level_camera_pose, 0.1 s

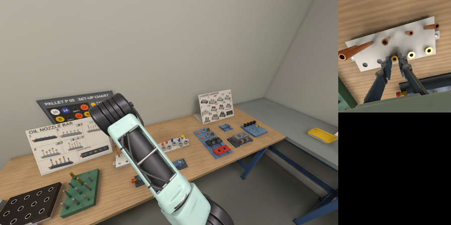R -250 693 484, 0 100 0, 93 0 38, 19. Base. Camera 740, 0 55 83, 100 0 0
R438673371500600500593500538019 B500500500

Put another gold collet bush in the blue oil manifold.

R438672371500600500593500538000
